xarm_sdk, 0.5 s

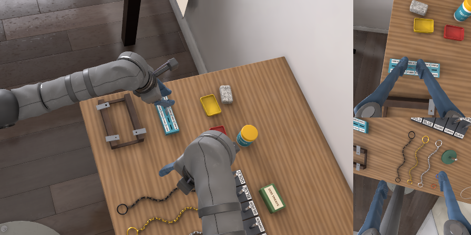R 497 -272 236, 0 0 -100, 0 -100 0, 124. L 720 -22 77, 48 -24 -84, -49 -87 -3, 20. Camera 177 -327 1211, 41 19 -89, 69 -71 16
right.set_servo_cartesian([497.3, -271.9, 236.4, -180.0, 0.0, 0.0])
right.set_gripper_position(850)
left.set_servo_cartesian([720.0, -22.3, 76.6, -178.2, -32.6, -30.3])
left.set_gripper_position(136)

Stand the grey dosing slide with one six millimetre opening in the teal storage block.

left.set_servo_cartesian([665.1, 9.4, 93.4, -144.5, -20.6, -89.0])
left.set_gripper_position(163)
